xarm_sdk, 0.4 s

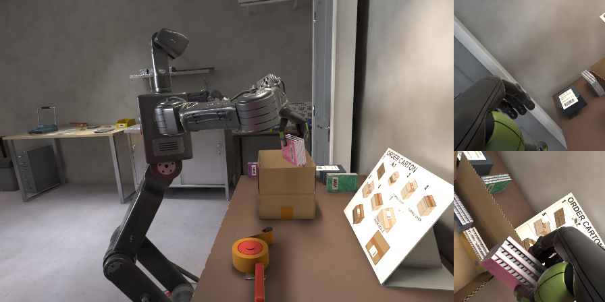R 449 -199 314, -10 -5 -99, 99 5 -10, 30, tips 16 26 124, 21 72 125, 3 70 125, -13 68 122, -27 67 109. L 449 301 350, 44 -17 -88, -82 33 -47, 47, tips 15 -16 124, 21 -77 126, 4 -78 125, -12 -78 121, -27 -80 109. Base. Camera 28 -1086 528, 20 95 -23, 97 -22 -7
right.set_servo_cartesian([449.0, -199.2, 314.1, -174.2, 2.3, 93.0])
right.set_gripper_position(270)
right.move_thumb(15.9, 25.6, 123.7)
right.move_index(20.5, 71.7, 125.4)
right.move_middle(3.2, 70.3, 125.3)
right.move_ring(-12.7, 67.9, 121.7)
right.move_little(-27.4, 67.4, 109.0)
left.set_servo_cartesian([448.8, 301.2, 350.1, -152.1, 0.2, -111.7])
left.set_gripper_position(412)
left.move_thumb(15.3, -15.8, 124.3)
left.move_index(20.9, -77.0, 125.6)
left.move_middle(4.2, -77.7, 125.0)
left.move_ring(-12.0, -78.1, 121.4)
left.move_little(-27.1, -79.6, 109.0)
base.move(0.0, 0.0, 0.0)

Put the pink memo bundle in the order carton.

right.set_servo_cartesian([459.6, -99.4, 314.7, -176.4, 1.2, 76.5])
right.set_gripper_position(140)
right.move_thumb(16.9, 65.6, 105.7)
right.move_index(20.3, 45.6, 116.2)
right.move_middle(4.1, 55.6, 119.9)
right.move_ring(-11.6, 60.2, 119.0)
right.move_little(-27.3, 67.2, 109.0)
left.set_servo_cartesian([448.7, 302.2, 350.2, -152.0, 0.2, -111.7])
left.move_thumb(15.4, -15.7, 124.3)
left.move_index(21.1, -76.7, 125.6)
left.move_middle(4.2, -77.5, 124.9)
left.move_ring(-12.0, -78.7, 121.4)
left.move_little(-27.1, -79.8, 109.0)
base.move(-0.1, 0.1, 0.0)
